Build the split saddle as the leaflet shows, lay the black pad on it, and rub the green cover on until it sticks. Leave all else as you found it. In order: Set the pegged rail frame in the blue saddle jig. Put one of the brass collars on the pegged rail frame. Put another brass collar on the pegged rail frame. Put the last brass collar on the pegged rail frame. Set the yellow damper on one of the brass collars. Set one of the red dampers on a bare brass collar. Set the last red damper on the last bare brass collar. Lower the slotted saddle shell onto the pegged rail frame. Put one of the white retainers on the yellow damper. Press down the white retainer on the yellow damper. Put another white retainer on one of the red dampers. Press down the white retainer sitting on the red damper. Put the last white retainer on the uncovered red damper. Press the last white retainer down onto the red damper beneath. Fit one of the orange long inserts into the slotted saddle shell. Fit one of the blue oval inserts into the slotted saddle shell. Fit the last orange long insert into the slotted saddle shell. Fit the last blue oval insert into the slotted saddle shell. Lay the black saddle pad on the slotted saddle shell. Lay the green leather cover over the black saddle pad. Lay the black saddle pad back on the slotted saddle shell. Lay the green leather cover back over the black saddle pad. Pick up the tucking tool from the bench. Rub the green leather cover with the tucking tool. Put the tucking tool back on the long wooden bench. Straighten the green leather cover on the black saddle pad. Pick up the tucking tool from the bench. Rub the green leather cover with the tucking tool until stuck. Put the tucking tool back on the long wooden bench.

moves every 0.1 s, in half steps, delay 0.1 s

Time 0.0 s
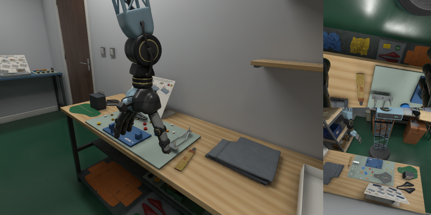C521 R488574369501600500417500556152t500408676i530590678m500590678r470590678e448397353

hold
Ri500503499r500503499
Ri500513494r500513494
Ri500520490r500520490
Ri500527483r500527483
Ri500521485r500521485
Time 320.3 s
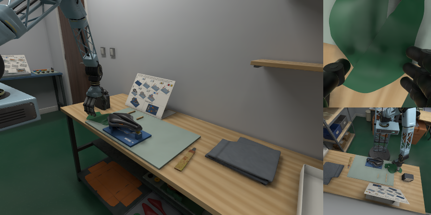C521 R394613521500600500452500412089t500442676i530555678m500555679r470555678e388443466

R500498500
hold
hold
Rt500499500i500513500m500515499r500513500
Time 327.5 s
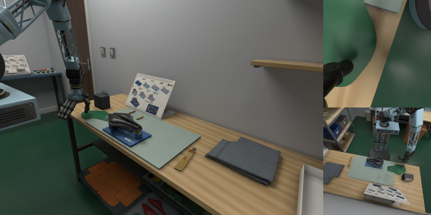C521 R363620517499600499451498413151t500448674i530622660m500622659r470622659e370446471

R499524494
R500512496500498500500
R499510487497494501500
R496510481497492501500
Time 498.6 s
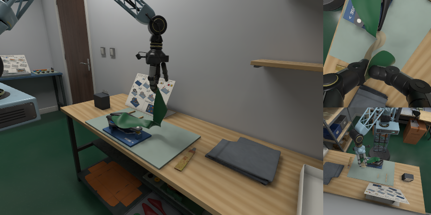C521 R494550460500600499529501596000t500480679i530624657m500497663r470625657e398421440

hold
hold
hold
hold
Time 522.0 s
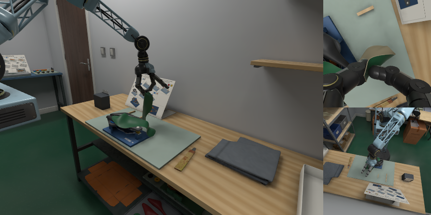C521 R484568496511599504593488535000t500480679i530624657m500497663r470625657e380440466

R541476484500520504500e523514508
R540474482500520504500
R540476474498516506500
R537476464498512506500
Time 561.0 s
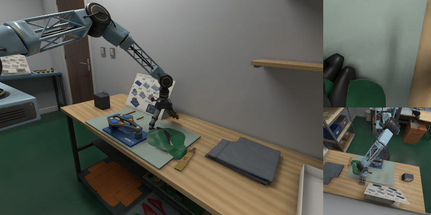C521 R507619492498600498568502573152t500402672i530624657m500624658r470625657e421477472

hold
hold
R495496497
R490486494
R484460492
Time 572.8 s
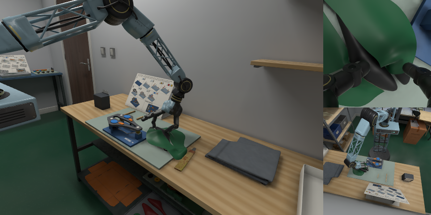C521 R509614461467594494408470524055t500476674i530624657m500555678r470625657e454468437

R502502501
hold
R502500501
R502492501503504499500
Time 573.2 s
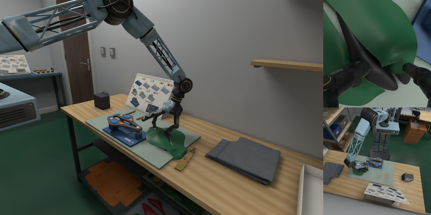C521 R509614461468595494408470524055t500476674i530624657m500555678r470625657e453467437

R503484499504510498500
R503478499502514497500
R498474499500516496500
R497476498502518494500
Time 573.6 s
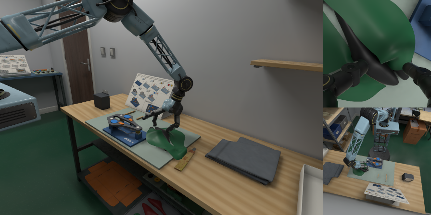C521 R510610461470595498409472530059t500472675i530624657m500555678r470625657e452463435

R496478495503522492500e482466495
R495486492502522494500
R496490495500520496500
R496494495500520496500
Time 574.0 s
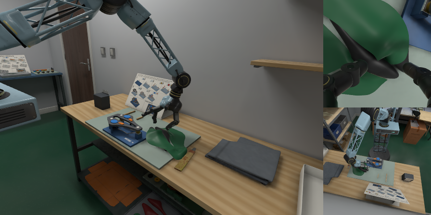C521 R509606461474597504414476544059t500472676i530624657m500555678r470625657e449456434

R494496494500520493500
R493498496500520493500
R493500496498520492500
R495500492497522493500
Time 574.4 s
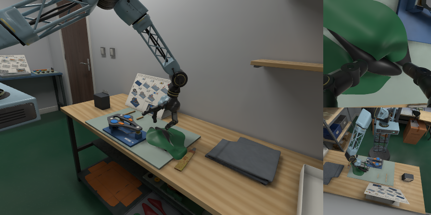C521 R508606460480598507420479557059t500472676i530624657m500555678r470625657e446452434

R494500494497522493500
R494502494497522493500
R494502494497522493500
R494500494497522493500e479490518
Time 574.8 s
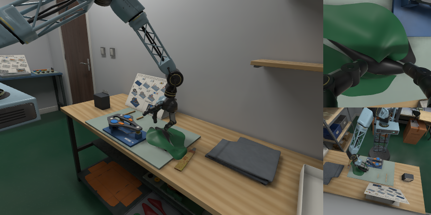C521 R507606458486599508430484570059t500472676i530624657m500555678r470625657e443450435

R494500494497522493500e478492519
R497500498495522492500e480494516
R497500498494520494500
R497500498496518495500
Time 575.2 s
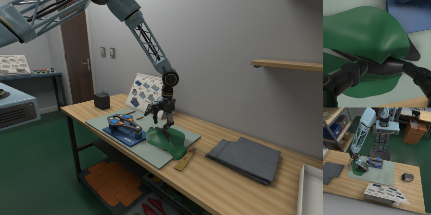C521 R506606457492599507442490581059t500472676i530624657m500555678r470625657e438448438

R497500498496518495500
R499500494493522496500
R496498495492526495500
R497498498492524495500
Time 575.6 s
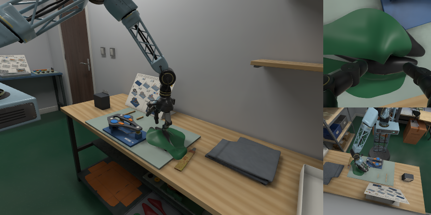C521 R506606456496600504456495589059t500472676i530624657m500555678r470625657e434448443

R498498499493522496500
R499498497495518497500e477506528
R498498499495514497500
R497498501497508498500
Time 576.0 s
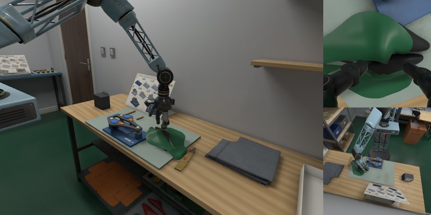C521 R505605456500600500470500595059t500472676i530624657m500555678r470625657e430449448

hold
R501500498
hold
R499500502
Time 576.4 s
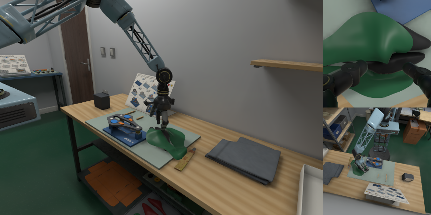C521 R505605456500600499472501596059t500472676i530624657m500555678r470625657e429449449

R496500510
R495502518502498501500
R492502528503494502500
R490500531504494500500
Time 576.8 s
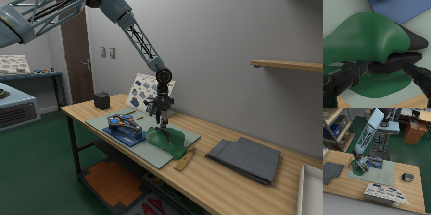C521 R504606459500600500471500596059t500472676i530624657m500555678r470625657e429449449

R487500539506494502500
R483500546506492502500
R479502555508490503500
R475502562508490503500
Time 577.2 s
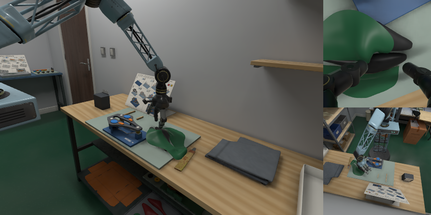C521 R501606468498600504466496594059t500472676i530624657m500555678r470625657e428449450

R470506566510490504500e495506508
R469510568510488504500
R471518560508488503500
R476526546505488503500
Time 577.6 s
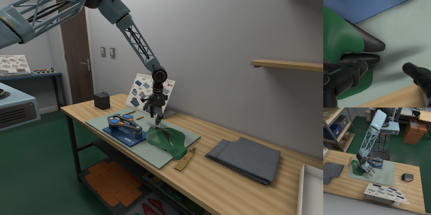C521 R495607482496599510458489590059t500472676i530624657m500555678r470625657e427451452

R481536530503490502500
R490538520502492501500
R494532510
R496526502
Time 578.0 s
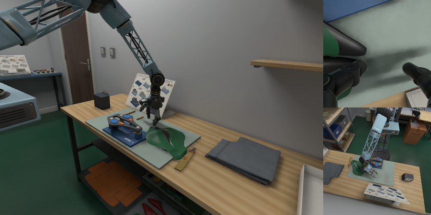C521 R492615489493599511452488587059t500472676i530624657m500555678r470625657e429456454

R499518502
R500514500
R502508497
R504504493
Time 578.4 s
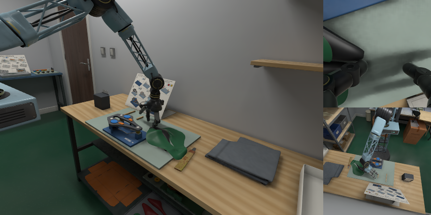C521 R491619489493599511452487587059t500472675i530624657m500555678r470625657e431458454

R507502493t500498501
R508502491t500495502e505502496
R512502489t500493503e507504497
R515502488t500490503e508502495
